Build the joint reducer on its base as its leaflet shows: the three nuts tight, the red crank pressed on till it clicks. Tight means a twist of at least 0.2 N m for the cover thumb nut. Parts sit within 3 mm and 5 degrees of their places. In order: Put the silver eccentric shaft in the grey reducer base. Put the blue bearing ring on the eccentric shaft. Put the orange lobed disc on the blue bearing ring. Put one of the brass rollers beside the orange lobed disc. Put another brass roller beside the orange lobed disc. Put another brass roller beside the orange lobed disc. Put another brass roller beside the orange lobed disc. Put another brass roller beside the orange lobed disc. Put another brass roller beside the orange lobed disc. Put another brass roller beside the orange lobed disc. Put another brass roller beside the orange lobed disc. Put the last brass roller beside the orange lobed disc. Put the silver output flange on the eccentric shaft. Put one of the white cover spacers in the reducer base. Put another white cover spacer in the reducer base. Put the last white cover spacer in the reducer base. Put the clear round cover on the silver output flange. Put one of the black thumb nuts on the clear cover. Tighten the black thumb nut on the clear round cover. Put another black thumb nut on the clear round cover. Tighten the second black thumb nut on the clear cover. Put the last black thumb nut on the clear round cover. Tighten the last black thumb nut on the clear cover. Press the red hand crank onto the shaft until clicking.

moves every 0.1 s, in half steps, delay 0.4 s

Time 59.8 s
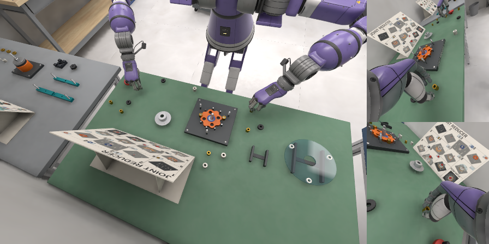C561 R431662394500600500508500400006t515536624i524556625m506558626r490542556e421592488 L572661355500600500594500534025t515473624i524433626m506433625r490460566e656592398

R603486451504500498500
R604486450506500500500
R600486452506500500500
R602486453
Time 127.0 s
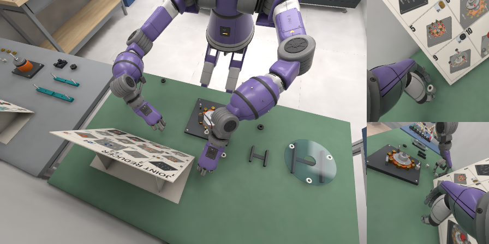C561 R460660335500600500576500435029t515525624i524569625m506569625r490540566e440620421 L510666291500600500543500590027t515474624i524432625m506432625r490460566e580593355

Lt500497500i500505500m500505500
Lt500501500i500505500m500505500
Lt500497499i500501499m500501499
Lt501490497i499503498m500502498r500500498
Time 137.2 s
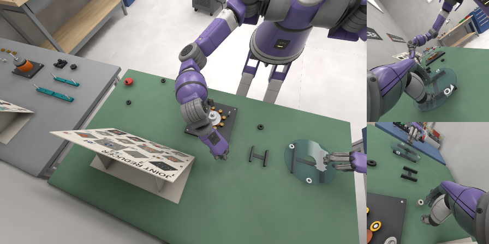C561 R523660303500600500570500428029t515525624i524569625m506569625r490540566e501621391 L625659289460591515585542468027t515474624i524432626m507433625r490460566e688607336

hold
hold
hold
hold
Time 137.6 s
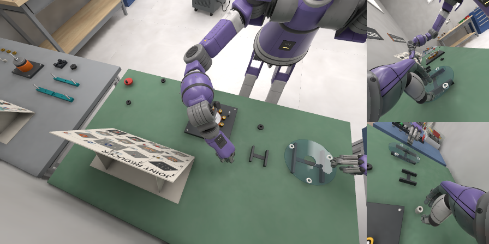C561 R527660301500600500570500428029t515525624i524569625m506569625r490540566e506621389 L630659287460591515585542468027t515474624i524432626m507433625r490460566e693607333

hold
R510516501
R517532504t500501500i500498500m500498500
R515540505t500503500i500496500m500496500
R506538502m500496500
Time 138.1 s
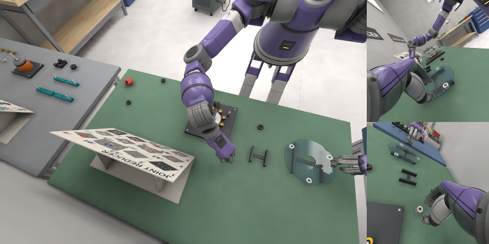C561 R527660301500600500570500428029t515525624i524569625m506569625r490540566e506621388 L630659286460591515585542468027t515474624i524432626m507433625r490460566e694607333

R503526500t500503500i500496500m500495500
Rt500503500i500496500m500495500
R500500500i500496500m500495500
Rt500503500i500496500m500495500
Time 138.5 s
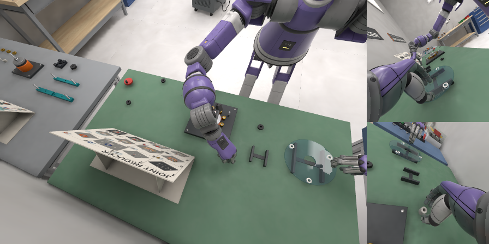C561 R529665301500600500570500428026t515526624i524567625m506567625r490540566e507624389 L630659286460591515585542468027t515474624i524432626m507433625r490460566e694607333

Ri500496500m500495500
Rt500498500i500495500m500495500
Rt500502500i500499500m500499500
Rt501509498i499498499m500498498r500500498
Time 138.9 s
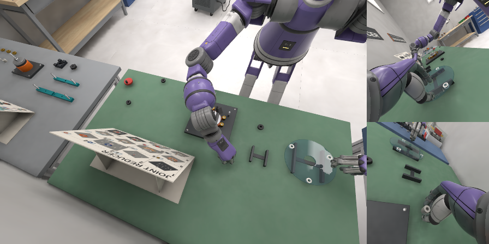C561 R530668301500600500570500428017t515530624i524562625m506561625r490540566e508625389 L630659286460591515585542468027t515474624i524432626m507433625r490460566e694607333

Rt502517495i499496498m499496497r500500497
Rt502517494i498493497m499493496
R500498500t501516495i498491497m499492497r500500497
R502482504t501514496r500500497
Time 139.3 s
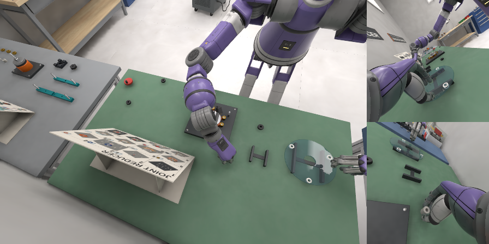C561 R530668301500600500570500428014t515528624i524558626m507557626r490540566e508625389 L630659286460591515585542468027t515474624i524432626m507433625r490460566e694607333

R502462513500502500500
R508452533500506500500r500500497
R514452557502510501500
R518454579503512500500
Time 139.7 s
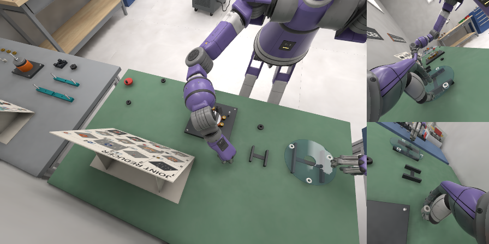C561 R529668301500600500570500428011t516533623i524560625m506558625r490540563e508625389 L630659286460591515585542468027t515474624i524432626m507433625r490460566e694607333

R521456589503514500500t500515495r500501498
R523460596504516501500
R524462598504516501500e463478576
R524470595503514500500r500501499e467472572
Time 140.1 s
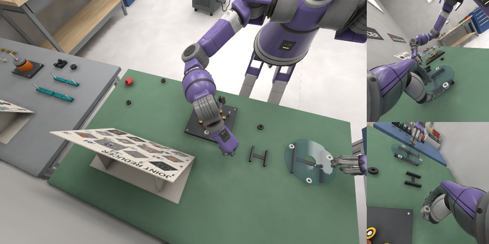C561 R531659308499600500567501426011t515532624i523559625m506557625r490540559e503623396 L630659286460591515585542468027t515474624i524432626m507433625r490460566e694607333

R522476588503514500500
R518486574503512500500
R514498560503510500500r500501499
R508512536503506500500
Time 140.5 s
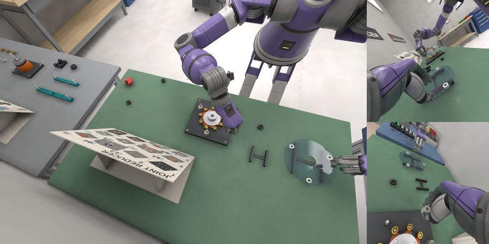C561 R536650328498600502558503419010t515533624i523559625m506557625r490541557e494620411 L630659286460591515585542468027t515474624i524432626m507433625r490460566e694607333

R506522518
R502528507
R500528503501500498500
R500528500
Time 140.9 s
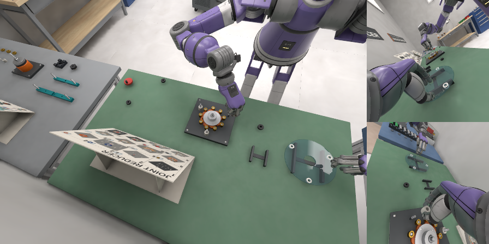C561 R540647344497600503550503414010t515533624i523559625m506557625r490542556e490616424 L630659286460591515585542468027t515474624i524432626m507433625r490460566e694607333

R498526499
R500516500
hold
hold
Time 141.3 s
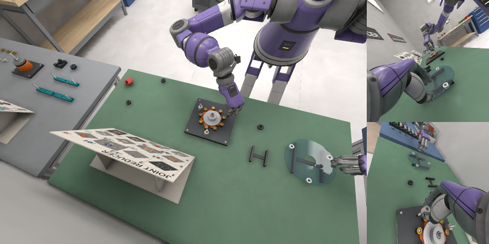C561 R540652346498600504549504413010t515533624i523559625m506557625r490543556e490616427 L630659286460591515585542468027t515474624i524432626m507433625r490460566e694607333

R501510498
R501522498
R501528498 L499500502
R501528498t501512497i499494498m500495498 L497500503
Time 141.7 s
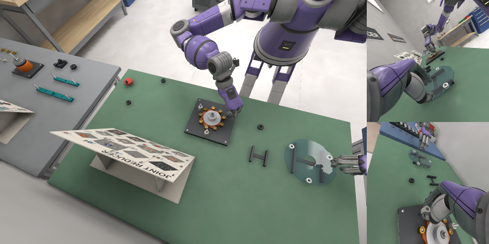C561 R540656346498600504549504413010t515532624i523559625m506557625r490543556e490618428 L630659286460591515585542468027t515474624i524432626m507433625r490460566e694607333

R501526498t500504499i500498499m500499499 L497500503
R500526497t500500499i500501500m500501500
R500516500t500499500i500502500m500502500
Ri500503500m500502500
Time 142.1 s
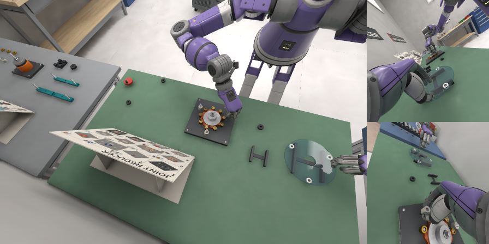C561 R540659347498600504549504413011t514532624i523558625m506556625r490543556e491619428 L630659286460591515585542468027t515474624i524432626m507433625r490460566e694607333

R500498500t500499500i500503500m500503500
R498492499t501496500i500506500m500507500r500499502
R500476500t501495500m500508500r500499505
R501460498t501498500m500505500r500498506
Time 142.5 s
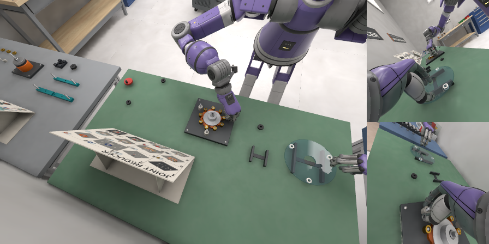C561 R540664346498600504549504413014t514529624i523559625m506557625r490543556e491620429 L629659287461591515585542468027t515474624i524432626m507433625r490460566e694607333

R508452494498498499500t500499500i500503500m501504500r500498506
R517454486497494497500t500501500r500499505
R539466467491486495500
R560482449487478491500r500500502
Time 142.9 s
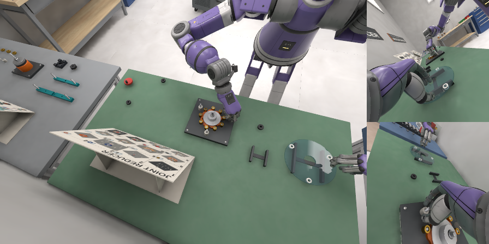C561 R540663346498600504549504413021t514527624i523564625m506562625r490542557e491620429 L629659287460591515585542468027t515474624i524432626m507433625r490460566e694607333

R573498437485472490500
R579508431484470488500r500500501
R581512430483468486500
R580512432485470484500e543530434
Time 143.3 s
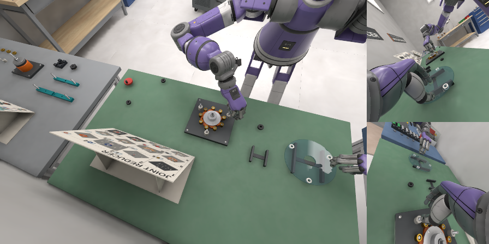C561 R544653343500600500554500416027t515526624i523568625m506568625r490540565e491620423 L629659287460591515585542468027t515474624i524432626m507433625r490460566e694607333

R579514431486470483500
R576514431486470483500
R577516432486470483500
R573514434486472483500
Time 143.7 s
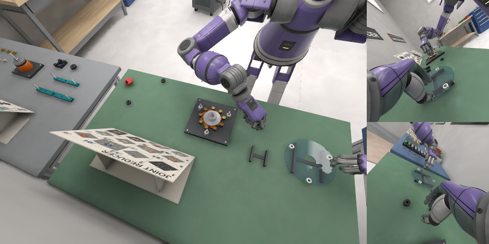C561 R559653330508599492568488428027t515526624i523568625m507568625r490540566e499629408 L629659287461591515585542468027t515474624i524432626m507433625r490460566e694607333

R567512441490476484500
R556510451493480486500
R544508461494484489500
R531508471495488493500
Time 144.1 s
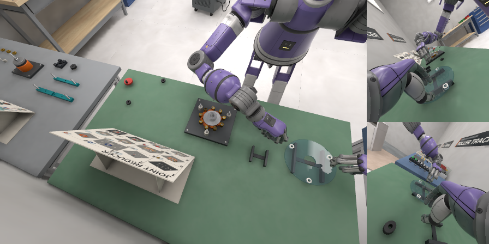C561 R579656313525596485581471450027t515526624i523568625m507568625r490541566e511634393 L629659287461591515585542468027t515474624i524432626m507433625r490460566e694607333

R513504485497494497500
R505500494
hold
hold
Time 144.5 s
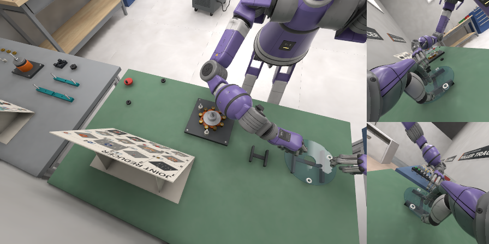C561 R591658303537592485584460464027t515526624i523568625m507568625r490541566e524636382 L629659287461591515585542468027t515474624i524432626m507433625r490460566e694607333

R492512503 L507512498e497516503
R485524505 L512522495e495526506
R486530504 L514530496
R493530502t500502500i500498500m500498500 L507530498t500498500i500503500m500502500
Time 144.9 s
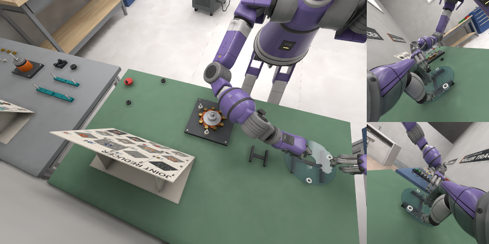C561 R594659300539591485585458468027t515526624i523568625m507568625r490541566e527636380 L629659287460591515585542468027t515474624i524432626m507433625r490460566e694607333

R507522498t500504500i500496500m500496500 L495522503t500496500i500506500m500504500
R515510495500498500500 L485510505t500496500
R512504495t500504500i500496500m500496500 L488504505t500496500m500504500
Ri500499500m500500501 Lt500495499i500502499m500501500
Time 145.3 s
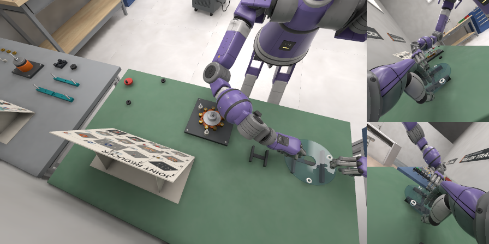C561 R591664301539591485585458468027t515526624i523568625m507568625r490541566e527638382 L631664286460591515585542468027t515474624i524432626m507433625r490460566e693611333

Rt501513497i500497499m500498499r500500498 Lt501485496i499505498m499504498r500500497
Rt502521494i499494498m499494498r500500497 Lt502477493i498508497m499507497
Rt502523492i499493497m499493497 L496504502500500500500r500500497
Rt502524493i499492498m499492498r500500497 Lt503477493i499509497m500506498r500500497
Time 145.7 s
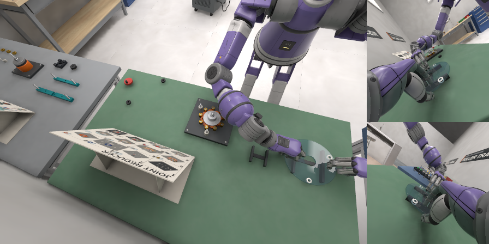C561 R593666300539591485585458468022t515526625i523564625m506563624r490541566e529638381 L630665287460591515585542468021t515473625i524438625m507437625r490460566e692612333

Rm500494498r500500497 Lt502484495i500505499m500501500
Rt502520494i499495499m500497499 Lt501489497i500502500m500498501r500500497
R507500498t501514496i500498499m500500501r500500497 L493502502t501493498i500500501m500495502r500499498
R508484499t500508498i500501500m500504502r500501498 L493484502r500499500
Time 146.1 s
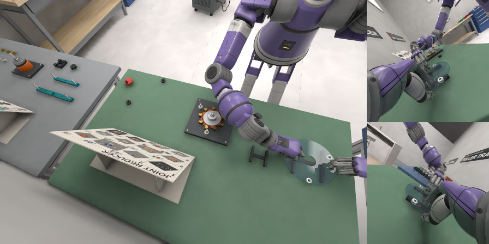C561 R593666300539591485585458468017t515528624i523560624m506560623r490541563e528638381 L630665287461591515585542468015t514471624i523441624m506442622r490460563e692612333

R507460498 L493462502i500499500
R503432500t500507498i500503501r500501501 L492434503
R495420506r500500502e475468492 L485420508r500500501
R468436522 L458436521
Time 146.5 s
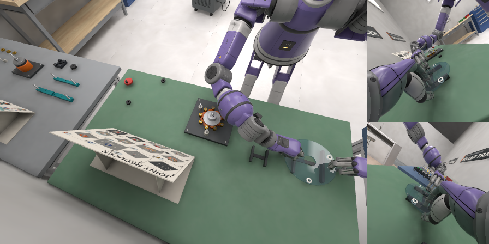C561 R593665300539591485585458468015t515529624i523560624m506557622r490541560e528638381 L630665287461591515585542468016t515472624i523442624m506441623r490459560e692612334

R439462537t501509498 L430462538
R421482545t501510498i500499500 L411480547
R416492549 L409490551e492498493
R417500550 L409498551
